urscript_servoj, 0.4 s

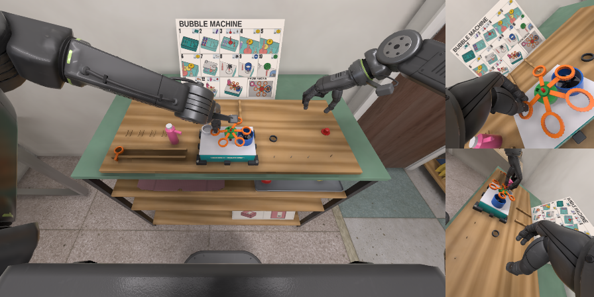R joints 100 63 -101 87 123 -63 -53, 538 -287 161, 0 1 -100, 37 93 1, 46, tips 13 10 104, 20 69 105, 5 69 106, -8 34 56, -18 34 49. L joints 115 23 -124 117 57 -56 104, 498 21 113, 0 -8 -100, -99 11 -1, 3, tips 12 -30 106, 20 -44 106, 6 -46 107, -8 -36 50, -18 -34 45. Torso joints 682. Base. Head 0 54. Camera 127 0 522, 58 0 -82, 0 -100 0
servoj([1.7453, 1.1053, -1.7619, 1.5222, 2.1533, -1.0991, -0.9181]) # right
rq_move(110) # right
set_thumb([0.013, 0.010, 0.104]) # right
set_index([0.020, 0.069, 0.105]) # right
set_middle([0.005, 0.069, 0.106]) # right
set_ring([-0.008, 0.034, 0.056]) # right
set_little([-0.018, 0.034, 0.049]) # right
servoj([2.0070, 0.3986, -2.1652, 2.0351, 0.9926, -0.9694, 1.8173]) # left
rq_move(247) # left
set_thumb([0.012, -0.030, 0.106]) # left
set_index([0.020, -0.044, 0.106]) # left
set_middle([0.006, -0.046, 0.107]) # left
set_ring([-0.008, -0.036, 0.050]) # left
set_little([-0.018, -0.034, 0.045]) # left
set_torso([0.682])
set_base([0.000, 0.000, 0.0000])
set_head([0.0017, 0.9506])

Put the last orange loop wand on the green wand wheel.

rq_move(109) # right
set_middle([0.005, 0.068, 0.106]) # right
set_ring([-0.008, 0.033, 0.056]) # right
servoj([2.0893, 0.3788, -2.1523, 2.0274, 1.1280, -1.0116, 1.6771]) # left
rq_move(206) # left
set_thumb([0.012, -0.025, 0.104]) # left
set_index([0.020, -0.055, 0.106]) # left
set_middle([0.005, -0.053, 0.105]) # left
set_ring([-0.008, -0.036, 0.052]) # left
set_little([-0.018, -0.034, 0.047]) # left
set_base([0.000, 0.000, 0.0005])
